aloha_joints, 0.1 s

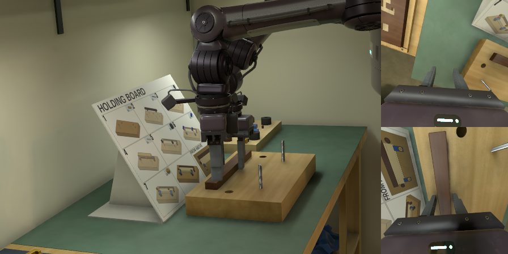R joints 101 -13 -117 62 -68 22 93, 504 102 65, 0 0 -100, -96 28 0, 40. L joints 119 57 -126 82 -82 16 111, 516 420 145, 0 0 -100, 0 -100 0, 42. Torso joints 749. Base. Camera 426 1621 514, 11 -97 -22, -99 -10 -6
[2.077, 1.002, -2.195, 1.430, -1.423, 0.284, 1.937, 0.38, 1.757, -0.228, -2.034, 1.082, -1.195, 0.392, 1.623, 0.37, 0.749, 0.000, 0.000, 0.000]

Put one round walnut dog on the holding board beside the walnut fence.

[2.077, 1.002, -2.194, 1.430, -1.423, 0.284, 1.937, 0.38, 1.770, -0.226, -2.025, 1.085, -1.205, 0.399, 1.621, 0.37, 0.749, 0.000, 0.000, 0.000]
